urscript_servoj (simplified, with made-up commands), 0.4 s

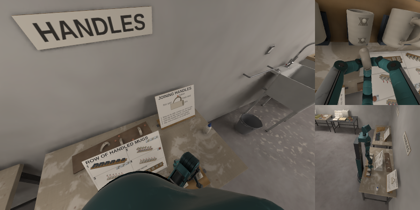R joints 67 -9 129 -10 -103 -137, 194 -198 124, 21 30 -93, 33 87 36, 5, tips 0 -9 151, 9 5 151, -11 6 152. Torso joints 793. Base. Head -24 48. Camera 101 -31 866, 61 -27 -74, -41 -91 0
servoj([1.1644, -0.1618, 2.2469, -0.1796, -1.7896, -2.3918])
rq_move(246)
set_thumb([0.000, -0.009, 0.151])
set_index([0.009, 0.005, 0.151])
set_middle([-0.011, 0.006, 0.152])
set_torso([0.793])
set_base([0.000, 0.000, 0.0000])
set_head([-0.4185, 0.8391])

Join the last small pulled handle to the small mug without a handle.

servoj([1.2193, -0.3313, 2.3694, -0.2470, -1.6479, -2.3209])
rq_move(255)
set_thumb([-0.001, -0.001, 0.147])
set_index([-0.002, 0.002, 0.146])
set_middle([0.004, -0.003, 0.142])
set_base([0.000, 0.000, 0.0002])
